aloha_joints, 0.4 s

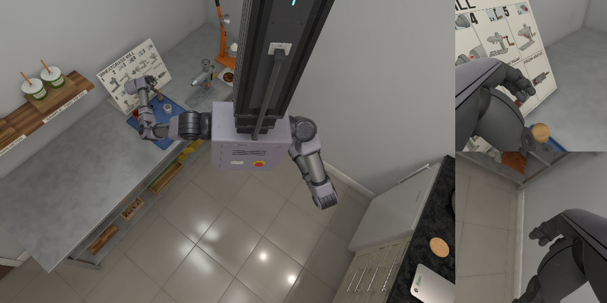R joints -48 26 128 0 -55 0, 201 -386 55, -15 -36 -92, 93 26 -25, 96, tips 15 -12 123, 26 105 124, 5 106 125, -16 106 122, -40 102 103. L joints 20 39 72 62 -52 15, 593 497 156, 21 -54 -81, -93 -37 0, 72, tips 15 -3 124, 24 -90 125, 5 -90 125, -11 -40 66, -27 -37 59. Torso joints 689. Base. Camera -543 144 1475, 46 -6 -88, -1 -100 7
[0.343, 0.681, 1.254, 1.090, -0.913, 0.262, 0.75, 0.015, -0.003, 0.124, 0.024, -0.090, 0.125, 0.005, -0.090, 0.125, -0.011, -0.040, 0.066, -0.027, -0.037, 0.059, -0.838, 0.452, 2.234, -0.004, -0.960, 0.000, 1.00, 0.015, -0.012, 0.123, 0.026, 0.105, 0.124, 0.005, 0.106, 0.125, -0.016, 0.106, 0.122, -0.040, 0.102, 0.103, 0.689, 0.000, 0.000, 0.000]

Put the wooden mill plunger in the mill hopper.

[0.347, 0.651, 1.220, 1.070, -0.893, 0.231, 0.60, 0.015, -0.012, 0.124, 0.023, -0.081, 0.125, 0.005, -0.082, 0.125, -0.012, -0.040, 0.065, -0.027, -0.037, 0.059, -0.838, 0.453, 2.235, -0.004, -0.960, 0.000, 1.00, 0.015, -0.012, 0.123, 0.026, 0.105, 0.124, 0.005, 0.106, 0.125, -0.016, 0.106, 0.122, -0.040, 0.102, 0.103, 0.689, 0.000, 0.000, 0.000]
